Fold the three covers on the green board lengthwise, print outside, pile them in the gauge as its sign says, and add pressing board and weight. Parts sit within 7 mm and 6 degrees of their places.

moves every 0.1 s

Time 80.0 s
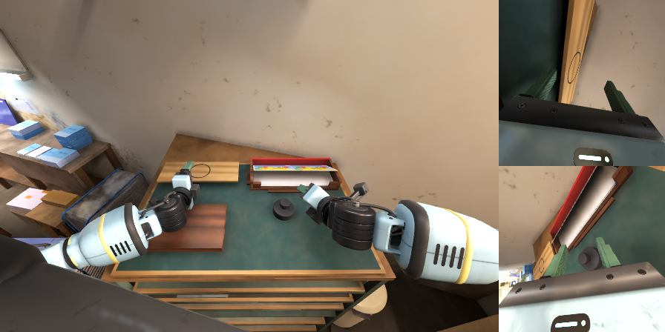C541 R539610345489557582577557471053e613564268 L446621378499528596499404528091e383598281 E515541

R488493483500488485500e498483506
R488495483500488485500
R488494484500489485500
R488496486499489486500
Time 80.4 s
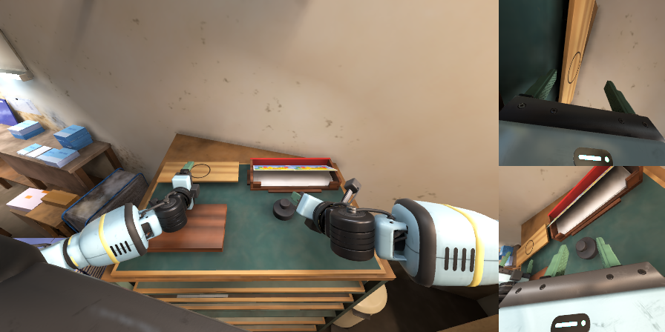C541 R534608338488559580592537486053e612557270 L446621378499528596499404528091e383598281 E515541

R488499490499489486503
R490503495500490487500
R491507501500491489500
R492511506500492490500
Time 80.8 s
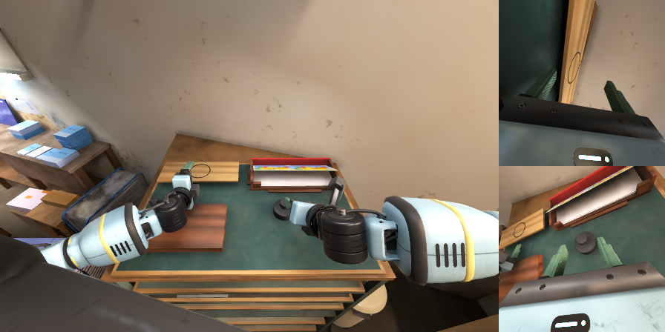C541 R530610337487561578598520500056e608553274 L446621378499528596499404528091e383597281 E515541

R491515509500492490500
R491517511500492490500
R492516512500492490500
R493514510499493492500
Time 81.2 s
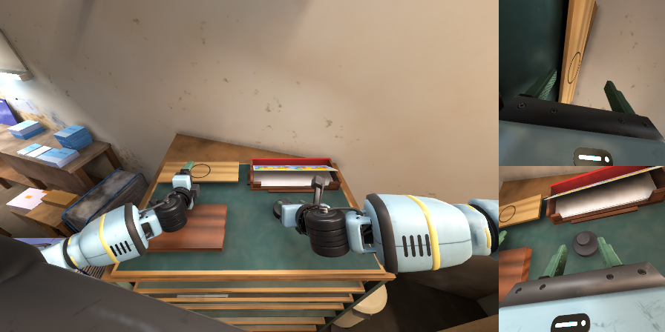C541 R526617341487563577599505512056e602553278 L446621378499528596499404528091e383597281 E515541

R495511507499495494500
R497506503500497497500
R499502501
hold
